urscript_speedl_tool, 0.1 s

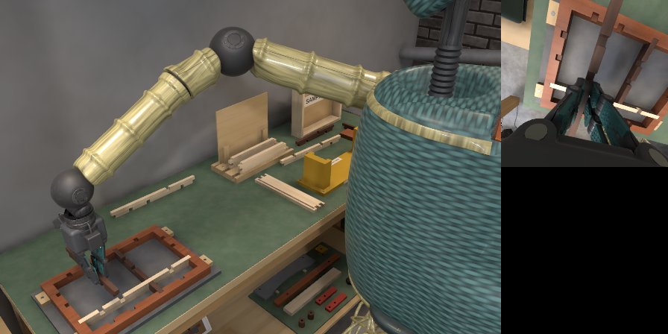R -384 758 824, 2 100 0, 69 -1 72, 11. Base. Camera 876, -1 51 86, 100 2 0

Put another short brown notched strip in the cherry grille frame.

speedl(in_tool([-0.007, -0.059, 0.119, -0.03, -0.03, 0.05]), a=5)
rq_move(254)
set_base([0.000, 0.000, 0.00])
